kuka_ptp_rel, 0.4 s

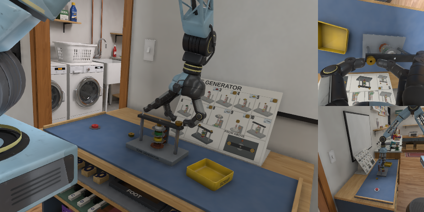R joints 45 30 37 116 -15 42 -88, 615 -112 150, 0 13 -99, 3 99 13, 28, tips 0 -27 158, 30 122 159, 0 24 161, -30 123 159. Torso joints 521. Camera -99 -438 411, 84 48 -26, 52 -85 9

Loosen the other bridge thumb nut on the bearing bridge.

PTP_REL {A1 -9.01, A2 -4.76, A3 -11.30, A4 3.68, A5 7.18, A6 -7.83, A7 34.77}
GRIP(27.5)
